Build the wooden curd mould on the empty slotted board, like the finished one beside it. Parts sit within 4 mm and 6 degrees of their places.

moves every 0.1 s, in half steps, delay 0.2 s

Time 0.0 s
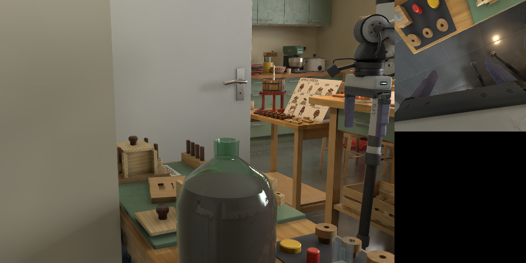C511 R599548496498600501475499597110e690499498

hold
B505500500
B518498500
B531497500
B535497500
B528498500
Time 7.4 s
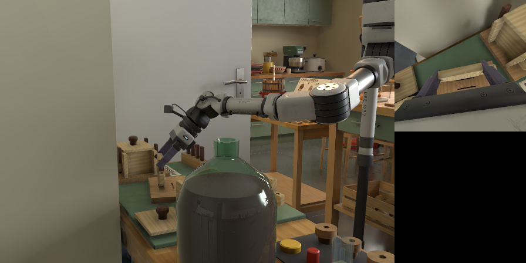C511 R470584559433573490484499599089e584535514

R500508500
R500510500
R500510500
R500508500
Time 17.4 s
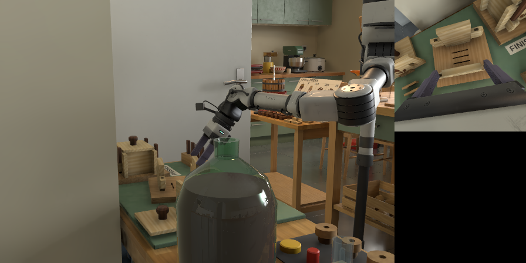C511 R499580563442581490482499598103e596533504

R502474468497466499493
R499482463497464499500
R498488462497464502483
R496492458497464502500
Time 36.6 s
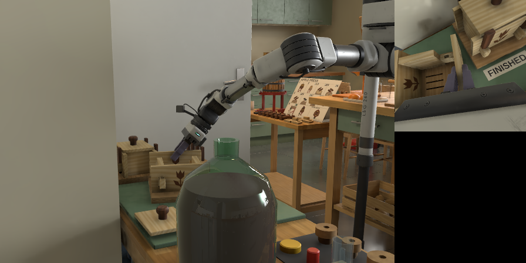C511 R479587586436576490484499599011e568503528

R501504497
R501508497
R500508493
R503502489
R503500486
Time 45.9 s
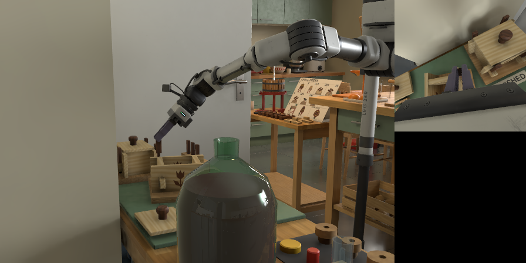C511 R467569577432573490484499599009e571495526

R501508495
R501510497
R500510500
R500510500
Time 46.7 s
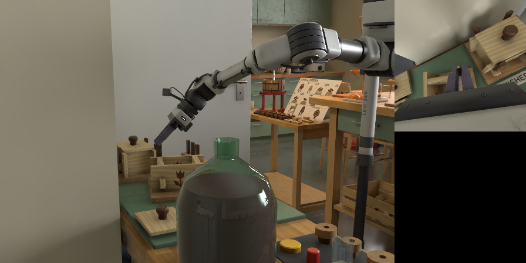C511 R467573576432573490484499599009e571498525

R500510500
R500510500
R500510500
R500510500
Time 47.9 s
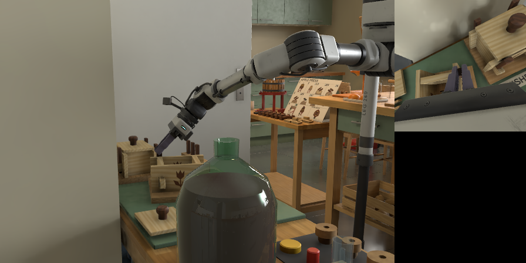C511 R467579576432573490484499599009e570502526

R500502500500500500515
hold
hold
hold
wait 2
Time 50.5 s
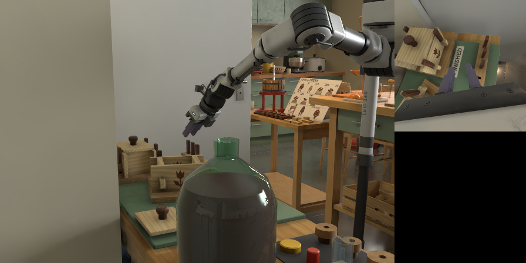C511 R494573617454574550574500567027e572485527

R522522545499534498500
R515520533500530500500
R511514522500524500500
R505508509500514500500
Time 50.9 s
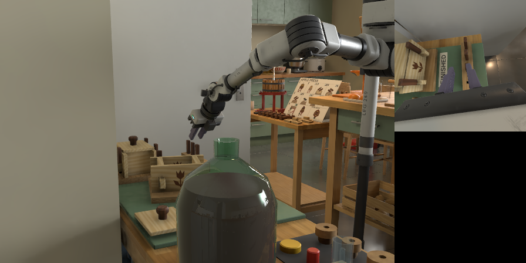C511 R499578626469574559588500547027e570499526

hold
hold
hold
R497514507500498500500
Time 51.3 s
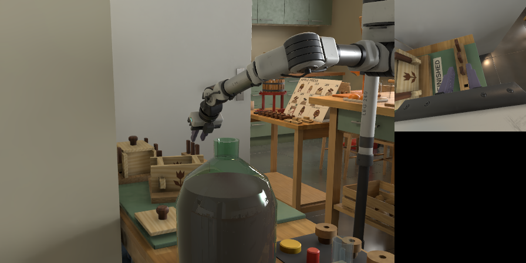C511 R500579627473574561591500541027e570503526

R497528514502498499500
R497532514502498499500
R497528507
R498514501
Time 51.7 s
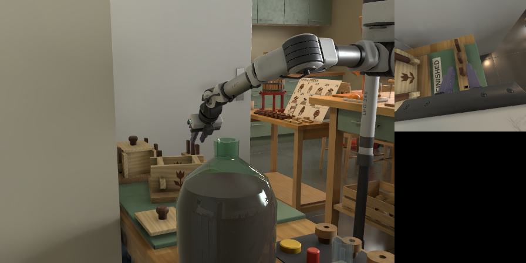C511 R499584629472574561591499542027e568506528

R501504502
hold
R500500500500500500473
hold
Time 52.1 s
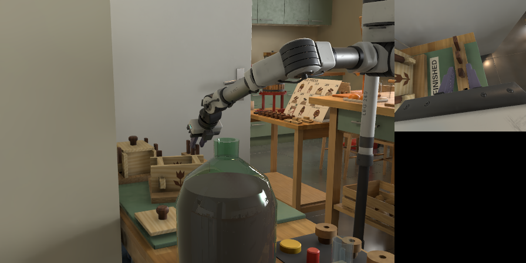C511 R499585629472574561591499543027e568507528

hold
hold
hold
hold
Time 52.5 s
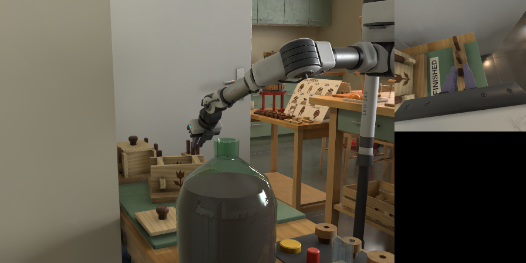C511 R499585629472574561590499543009e568507528

R500488500
R500466500
R500450500
R499446498500496500500
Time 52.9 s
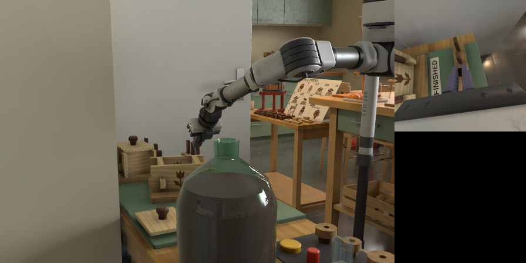C511 R499581629472574561590499543009e568505528

R497448490500488500500
R493448481500478500500
R494454471500470500500
R494466464499466498500e518416510
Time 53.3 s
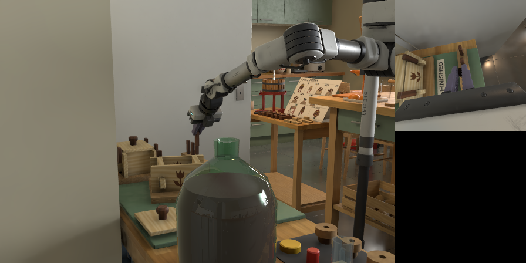C511 R498569626465574557585499553009e570493527

R494476459500466500500e521444499
R494482455500464500500e522476482
R493488450500464500500e521506469
R493492450500464500500e518528461
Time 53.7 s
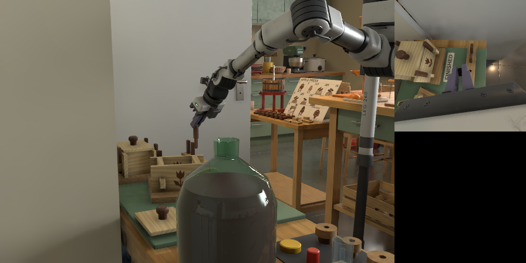C511 R497564618453574548571499571009e574480527

R492494449500464500500e518530464
R492496449500464500500
R494498448500464500500
R495500449500464500500
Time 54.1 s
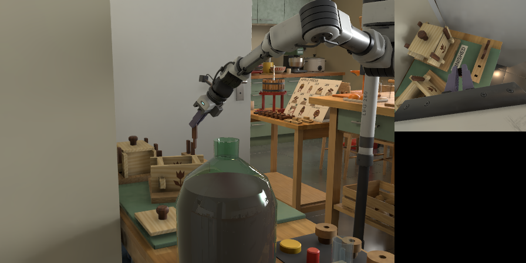C511 R495563606441575531546499589009e578485519

R497504448500464500500
R497506448500466500500
R497508448500466500500e505508492
R498510450500464500500e501508497
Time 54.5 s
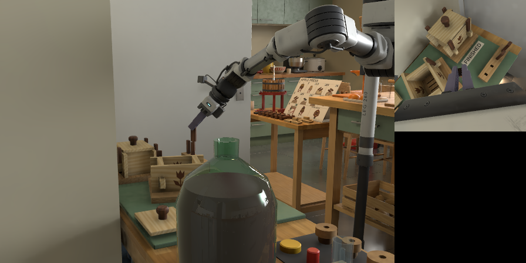C511 R495564596436575517524499597009e581488516

R498512454500464500500e497512499
R499514456500466500500e496516500
R499514463498468501500e491512505
R499514475498474501500
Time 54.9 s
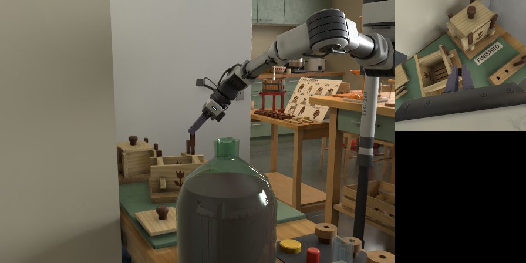C511 R494566585433575500498498600009e581491515

R499510487500482500500
R500506493
hold
hold
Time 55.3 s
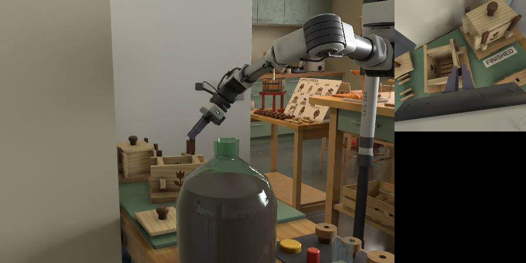C511 R494569581434574490484499599009e579493516

hold
R502502499
R502504496
R502506492
R502508492
R501508495
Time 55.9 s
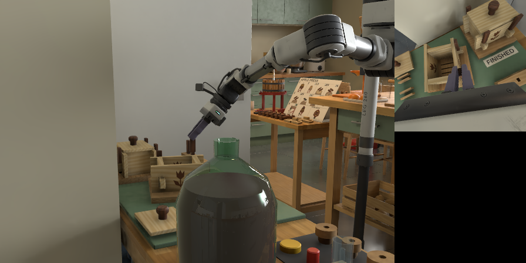C511 R494569580434575490484499599009e580493515

R499510498
R500510500
R501512502
R501512502
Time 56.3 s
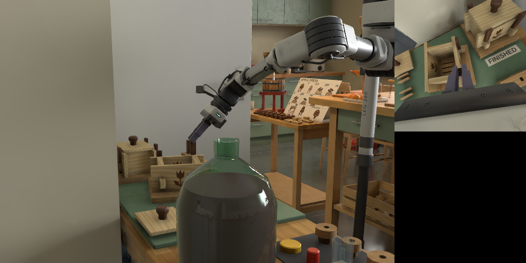C511 R494571580434575490484499599009e580495515

R500510500
R500510500
R500510500
R500512500
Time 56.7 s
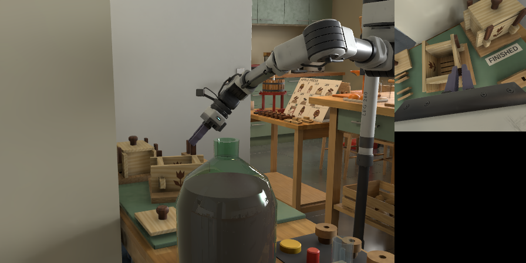C511 R495574580434575490484499599009e579497515

R500512500
R500512500
R500510500
R500510500
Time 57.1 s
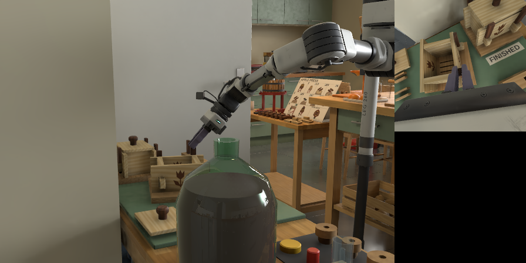C511 R494576580434575490484499599009e579498515

R500510500
R501510502
R501510502e496498505
R500510500e496498505
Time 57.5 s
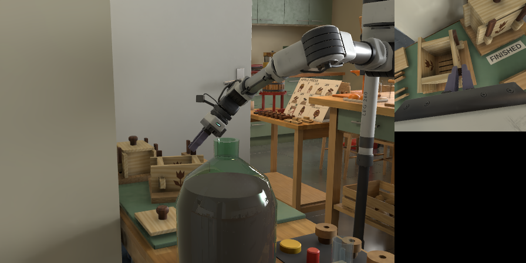C511 R494578580434574490484499599009e579500515

Re498500501
hold
hold
hold
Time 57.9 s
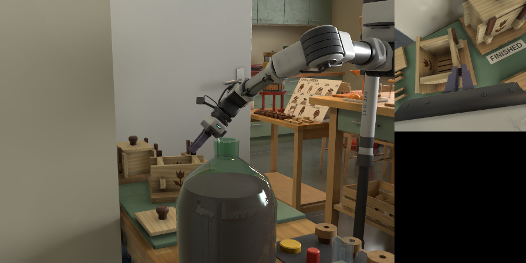C511 R495579580434574490484499599009e578500516

R500500500
hold
hold
hold
R500500500500500500515
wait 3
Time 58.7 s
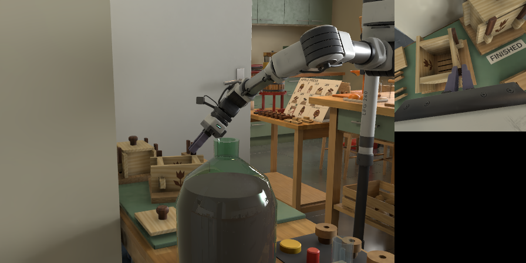C511 R495579580434574490484499599009e578499516

hold
hold
R501492502500502500500
R508472502500504500500
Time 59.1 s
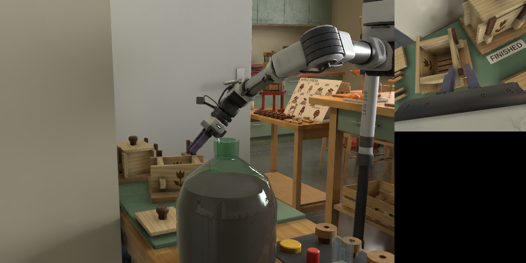C511 R495579580434574490484499599024e578500516

R512456509500510500500
R513456522499522498500
R509464534500530500500
R504474545500534500500e505474501
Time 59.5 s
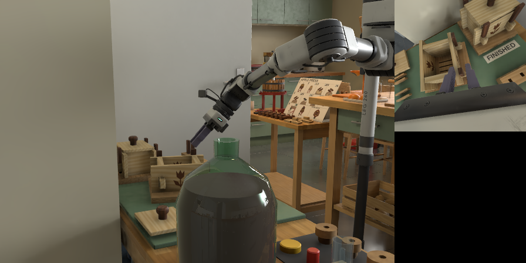C511 R497572582434575496493499600024e581494514

R501484553500536500500e498478508
R500492558500536500500e493484511
R499498557502536499503e491490512
R497502558502536499500e488494514
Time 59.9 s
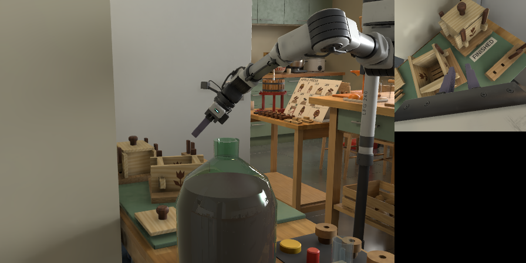C511 R497568594435574513519499598024e581489515

R497506560500536500500e482498520
R498508562500536500500e479494524
R497510560501534502500e478490530
R497512560501534502500e477486532
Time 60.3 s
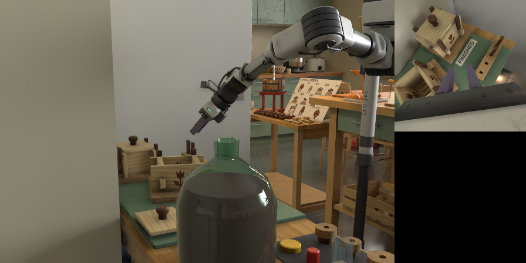C511 R497569608442574533548499588027e577488519

R496516559500536500500e474486539
R496516559499536498500e473482544
R497518558500536500500e473500540
R496518556500536500500e475518532
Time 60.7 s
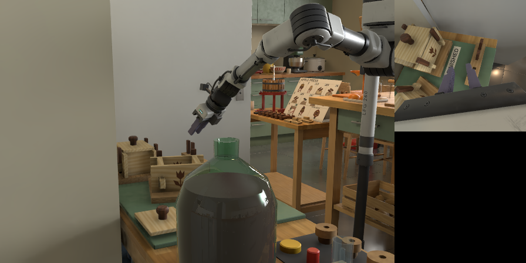C511 R496572620451574545567499574027e571485528

R496520551500534500500e475540524
R496520551500534500500
R499520545500534500500
R501518532501530502500
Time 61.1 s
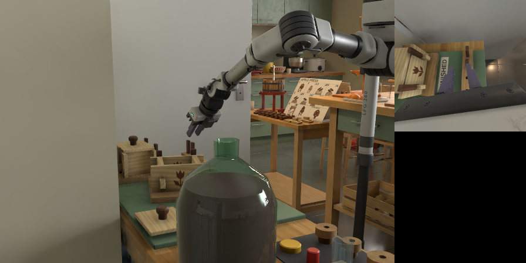C511 R495576632464574557584499554027e566493534

R500514519501522502500
hold
hold
hold
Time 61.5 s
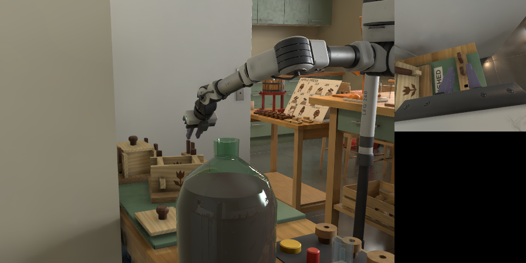C511 R495579637473574562592499540027e565506533

R499516505500498500500
R496530512500496500500
R497532511
R497524507
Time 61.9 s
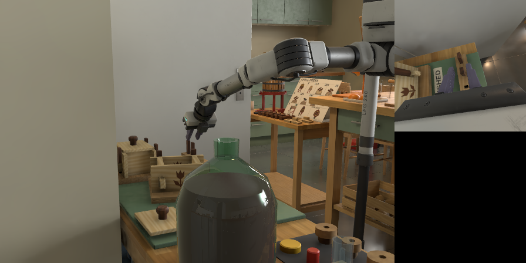C511 R495583638472574562591499542027e564507535

R499514503
hold
hold
R500500500500500500473
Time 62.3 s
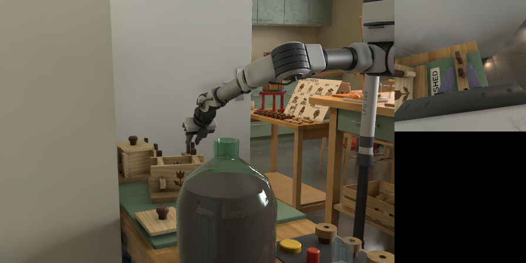C511 R495585639472574561591499542027e563509536

hold
hold
hold
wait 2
R500496500
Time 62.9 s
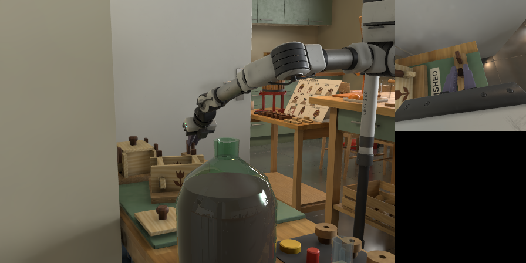C511 R494585639472574561591499542009e563509536

R500476500
R500454500
R499450498500498500500
R499456494500494500500
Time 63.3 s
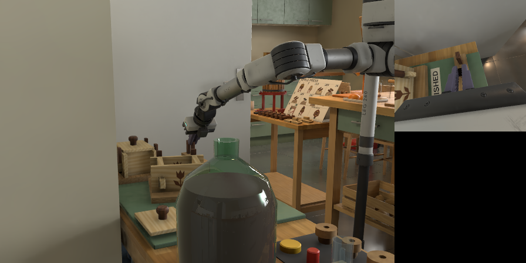C511 R495582639472574562591499542009e564505536

R498462478500482500500
R499464459500472500500
R502462441500466500500
R502460426500464500500e536416478
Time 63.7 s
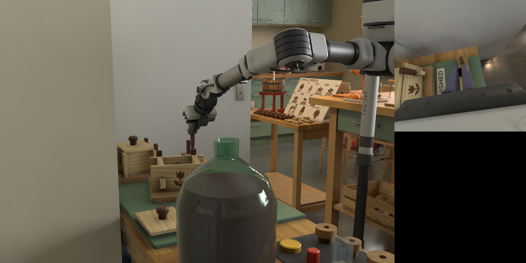C511 R494571634464574558585500553009e566492534

R503460416499462498500e543466448
R503460412501462497500e549508426
R503458407502460499500e552504431
R504460406500462500500e553502437
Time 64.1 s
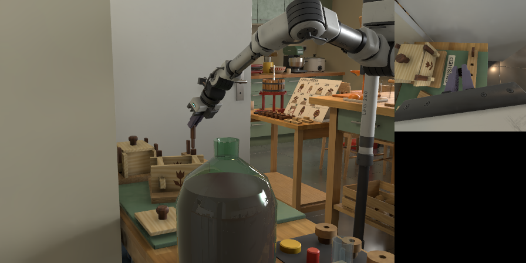C511 R495563616451574545567499574009e575483524

R505462404500462500500e554504442
R506464401500462500500e553496452
R506468398500462500500e553484461
R508472397500462500500e554498458
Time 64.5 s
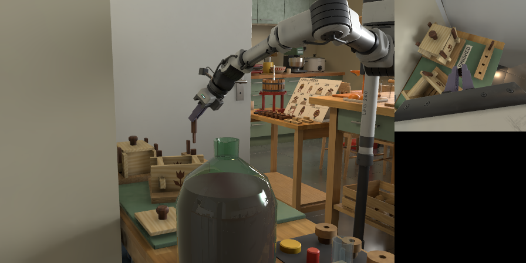C511 R496555598441574532546499589009e587482512

R508476397500462500500e551516457
R507480395500462500500
R507488395498462501500
R510498396497462499500
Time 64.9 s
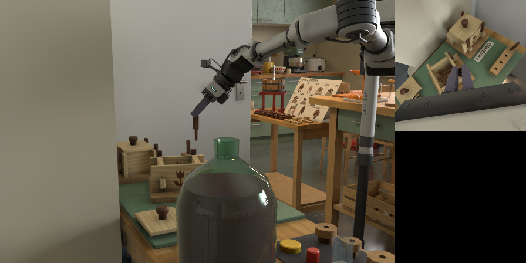C511 R497549575434574514519498598009e599483503

R509514403499464498500
R507534411500468500500e521514485
R506558436500478500500e511528487
R503574463500490500500e500546488
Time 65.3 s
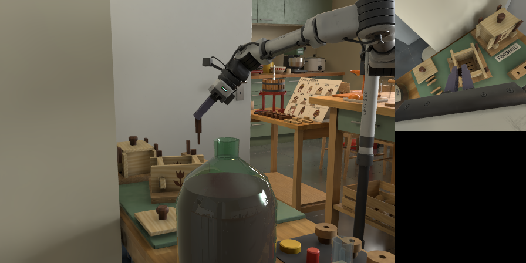C511 R499551551433574493488499599009e606484499

R500576488e490554492
R499566503e486548497
R500540507e490528499
Re497510499
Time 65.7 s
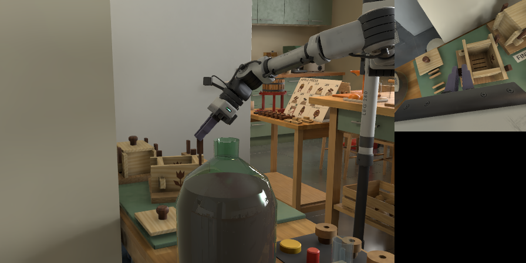C511 R500567546434574490484499599009e604495497

hold
hold
R500500500
R499502503
R500504507
